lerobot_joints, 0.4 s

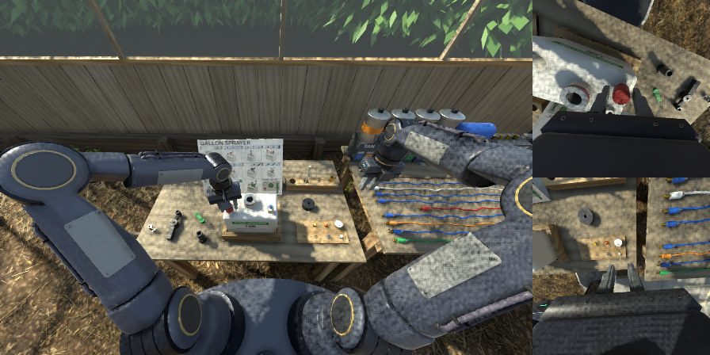R joints 17 15 6 92 -22 70 -4, 438 -356 307, 0 1 -100, 0 -100 -1, 22. L joints 17 33 39 111 -47 60 -116, 416 144 203, 0 0 -100, -25 97 0, 41. Torso joints 507. Base. Head 0 49. Camera 51 -1 798, 66 0 -75, 0 -100 0
{"right_j1.pos": 17.0, "right_j2.pos": 14.9, "right_j3.pos": 6.2, "right_j4.pos": 92.3, "right_j5.pos": -22.3, "right_j6.pos": 70.3, "right_j7.pos": -3.7, "right_grip.pos": 20, "left_j1.pos": 17.2, "left_j2.pos": 33.5, "left_j3.pos": 39.3, "left_j4.pos": 111.0, "left_j5.pos": -47.4, "left_j6.pos": 59.5, "left_j7.pos": -116.3, "left_grip.pos": 37, "t1.pos": 506.8, "forward.pos": 0.0, "left.pos": 0.0, "turn_left.pos": 0.0, "pan.pos": 0.0, "tilt.pos": 48.8}

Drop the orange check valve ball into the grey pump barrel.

{"right_j1.pos": 18.7, "right_j2.pos": 18.7, "right_j3.pos": 7.7, "right_j4.pos": 98.5, "right_j5.pos": -25.0, "right_j6.pos": 61.4, "right_j7.pos": -16.8, "right_grip.pos": 38, "left_j1.pos": 18.5, "left_j2.pos": 28.8, "left_j3.pos": 39.5, "left_j4.pos": 109.4, "left_j5.pos": -42.6, "left_j6.pos": 62.4, "left_j7.pos": -112.9, "left_grip.pos": 37, "t1.pos": 506.7, "forward.pos": 0.0, "left.pos": -0.1, "turn_left.pos": 0.0, "pan.pos": 0.0, "tilt.pos": 48.8}
